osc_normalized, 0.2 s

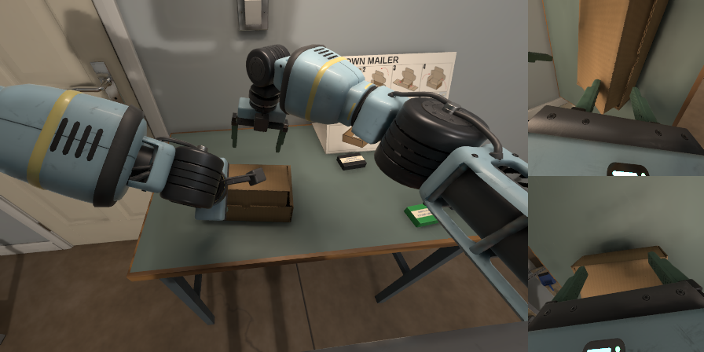R 653 -39 128, 3 14 -99, -11 -98 -14, 108. L 505 51 108, 52 -7 -85, -84 11 -53, 54. Base. Head -6 47. Camera 188 -9 502, 68 -7 -73, -11 -99 0

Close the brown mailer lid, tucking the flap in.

[-0.106, -0.236, 0.067, -0.111, -0.069, 0.142, -0.83, -0.038, 0.000, -0.059, 0.016, 0.113, -0.012, 0.02, 0.000, 0.000, 0.000, 0.000, 0.000]
